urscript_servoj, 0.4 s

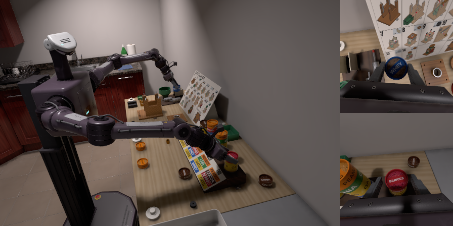R joints 92 33 -104 52 -30 2 -80, 823 -250 124, 74 20 -64, 26 -97 0, 71. L joints 120 75 -115 76 -65 6 -88, 588 538 176, 50 -1 -86, -1 -100 0, 55. Torso joints 700. Base. Camera 627 -1014 735, -6 89 -45, 100 3 -7
servoj([1.5978, 0.5743, -1.8213, 0.9026, -0.5189, 0.0427, -1.3913]) # right
rq_move(89) # right
servoj([2.1008, 1.3087, -2.0069, 1.3320, -1.1423, 0.1054, -1.5319]) # left
rq_move(128) # left
set_torso([0.700])
set_base([0.000, 0.000, 0.0000])

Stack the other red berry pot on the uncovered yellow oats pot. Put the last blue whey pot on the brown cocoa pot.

servoj([1.6425, 0.6011, -1.8111, 0.9489, -0.5638, 0.0340, -1.3826]) # right
servoj([2.0803, 1.2441, -1.9684, 1.3962, -1.1538, 0.0859, -1.4372]) # left
rq_move(139) # left
set_base([0.000, 0.000, -0.0001])
